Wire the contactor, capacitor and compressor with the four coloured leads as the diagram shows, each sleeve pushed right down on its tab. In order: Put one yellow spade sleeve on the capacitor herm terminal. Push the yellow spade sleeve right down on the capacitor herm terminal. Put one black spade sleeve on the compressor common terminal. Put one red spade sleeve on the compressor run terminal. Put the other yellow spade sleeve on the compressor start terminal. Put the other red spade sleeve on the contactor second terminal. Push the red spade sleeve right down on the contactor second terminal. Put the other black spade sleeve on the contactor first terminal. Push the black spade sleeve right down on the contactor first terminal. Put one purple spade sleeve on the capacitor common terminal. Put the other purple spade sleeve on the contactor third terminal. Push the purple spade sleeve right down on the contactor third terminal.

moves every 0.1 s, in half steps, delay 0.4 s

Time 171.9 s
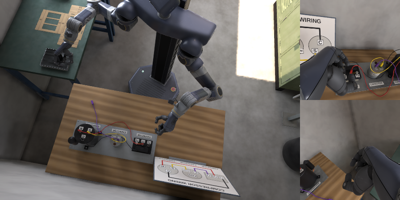C571 R392775390521564426404500472011t517529607i518565608m506544574r490540566l479539560e423777504 L516784307428569504510504599012t517472607i518434608m507457574r490460566l479461559e611797359

L413540539496526493500e453498466
L415540540496526493500
L416540539496528493500
L415540537496528493500
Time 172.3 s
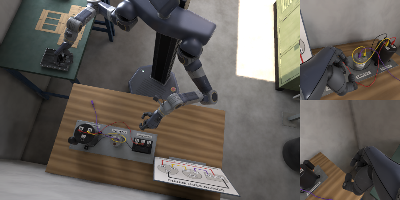C571 R392775390521564426404500472011t517529607i518565608m506544574r490540566l479539560e423777504 L496793316435574517532506595012t517472607i518434608m507457574r490460566l479461559e602798352

L413540539496528493500e436488469
L415542540496528493500e434484470
L416542539496526493500e427486475
L415542540496526493500e422488481
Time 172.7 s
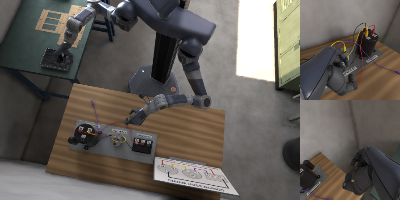C571 R392775390521564426404500472011t517529607i518565608m506544574r490540566l479539560e423777504 L477802325444578528551506586012t517472607i518434608m507457574r490460566l479461559e589797345

L413542539494528494500e418486485
L416542539496528496500e415486491
L416542539497526494500e411486498
L417544537496526493500e408486506
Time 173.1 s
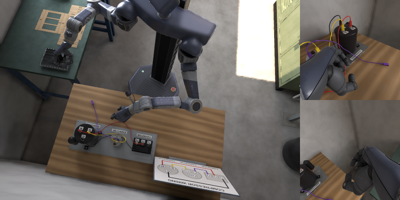C571 R392775390521564426404500472011t517529607i518565608m506544574r490540566l479539560e423777504 L458812334456582536569505572012t517472607i518434608m507457574r490460566l479461559e573794339

L420542537494526494500e406486515
L429540534496524496500e413490522
L438536530497520494500e419492527
L452530524497514497500e437494525
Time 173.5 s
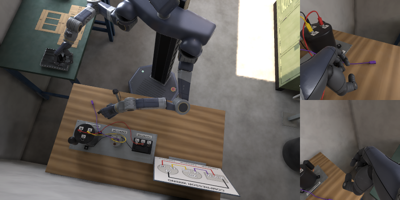C571 R392775390521564426404500472011t517529607i518565608m506544574r490540566l479539560e423777505 L439822344469585542583503556012t517472607i518434608m507457574r490460566l479461559e553790339

L468524519499510499500
L480518512
L490512507
hold
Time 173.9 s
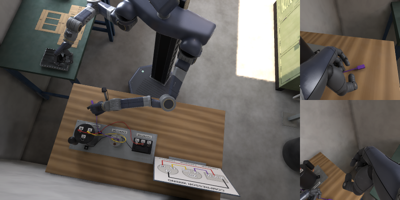C571 R391775390521564426404500472011t517529607i518565608m506544574r490540566l479539560e423777505 L424831351481588544592500540012t517472607i518434608m507457574r490460566l479461559e536788344

L501500501
hold
hold
L500506506
